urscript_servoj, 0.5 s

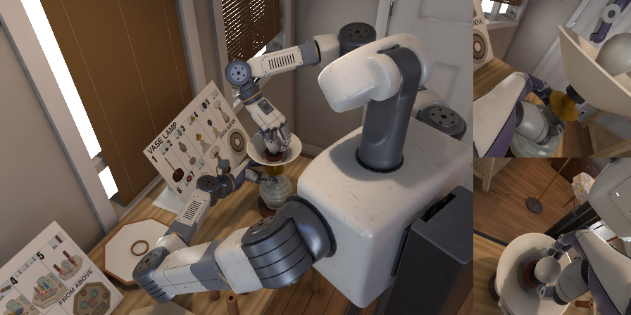R joints 99 23 -100 87 129 -106 -125, 448 -96 293, 0 2 -100, -98 -19 0, 52, tips 15 13 124, 23 80 125, 7 80 125, -10 40 66, -21 39 59. L joints 47 28 -74 86 131 -35 -6, 453 -94 158, -60 -74 -31, -77 63 0, 36, tips 15 -20 124, 24 -69 126, 6 -72 126, -10 -43 56, -22 -42 51. Torso joints 770. Base. Camera -247 485 1066, 62 -40 -67, -61 -79 -9
servoj([1.7252, 0.4037, -1.7366, 1.5256, 2.2473, -1.8523, -2.1848]) # right
rq_move(117) # right
set_thumb([0.015, 0.013, 0.124]) # right
set_index([0.023, 0.080, 0.125]) # right
set_middle([0.007, 0.080, 0.125]) # right
set_ring([-0.010, 0.040, 0.066]) # right
set_little([-0.021, 0.039, 0.059]) # right
servoj([0.8238, 0.4922, -1.2977, 1.4994, 2.2917, -0.6161, -0.1128]) # left
rq_move(161) # left
set_thumb([0.015, -0.020, 0.124]) # left
set_index([0.024, -0.069, 0.126]) # left
set_middle([0.006, -0.072, 0.126]) # left
set_ring([-0.010, -0.043, 0.056]) # left
set_little([-0.022, -0.042, 0.051]) # left
set_torso([0.770])
set_base([0.000, 0.000, 0.0000])

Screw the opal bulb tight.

servoj([1.8415, 0.3090, -1.8846, 1.5484, 2.2078, -1.8828, -2.5117]) # right
rq_move(116) # right
set_thumb([0.015, 0.012, 0.124]) # right
set_middle([0.007, 0.080, 0.126]) # right
set_ring([-0.010, 0.040, 0.065]) # right
servoj([0.8236, 0.4932, -1.2999, 1.4984, 2.2905, -0.6152, -0.1103]) # left
rq_move(200) # left
set_thumb([0.018, -0.045, 0.118]) # left
set_index([0.022, -0.057, 0.122]) # left
set_middle([0.006, -0.059, 0.121]) # left
set_little([-0.021, -0.041, 0.051]) # left
set_base([0.000, 0.000, 0.0001])
